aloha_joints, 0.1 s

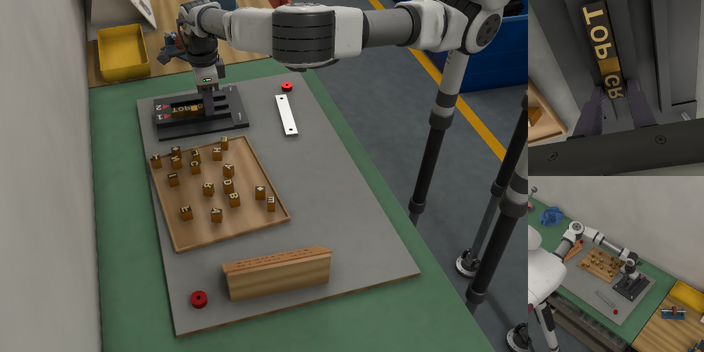R joints -20 103 107 99 79 71 -73, 701 -241 48, 0 -1 -100, -4 -100 1, 28. Torso joints 627. Base. Camera 822 780 772, -17 -71 -68, -96 26 -3
[-0.342, 1.795, 1.861, 1.732, 1.383, 1.246, -1.282, 0.26, 0.627, 0.000, 0.000, 0.000]

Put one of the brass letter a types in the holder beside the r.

[-0.344, 1.800, 1.857, 1.733, 1.378, 1.249, -1.281, 0.30, 0.627, 0.000, 0.000, 0.000]
